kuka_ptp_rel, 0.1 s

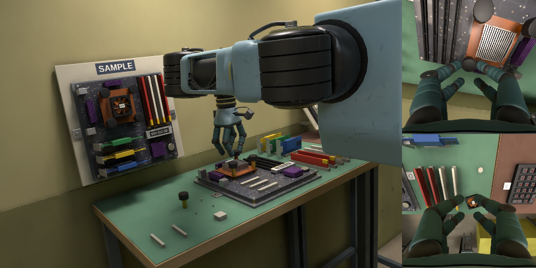R joints 100 82 -96 124 -87 92 -49, 385 -326 126, 0 0 -100, 0 -100 0, 16, tips 19 -16 131, 19 16 131, -19 16 131, -19 -17 131. L joints 90 6 -97 64 -87 84 161, 532 -8 73, 0 0 -100, -22 97 0, 22, tips 18 19 131, 19 -19 131, -19 -16 131, -19 17 131. Torso joints 687. Base. Camera -227 592 350, 82 -54 -22, -57 -82 -11

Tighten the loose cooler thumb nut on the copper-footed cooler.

L: PTP_REL {A1 -0.13, A2 -0.80, A3 0.23, A4 -0.79, A5 -0.04, A6 0.28, A7 -12.62}
L: GRIP(1.2)
L: SET_thumb({thumb_x 0.0, thumb_y -15.6, thumb_z -4.7})
L: SET_index({index_x 0.0, index_y 22.3, index_z -7.7})
L: SET_middle({middle_x 0.0, middle_y 17.7, middle_z -8.0})
L: SET_ring({ring_x 0.0, ring_y -17.1, ring_z -8.0})
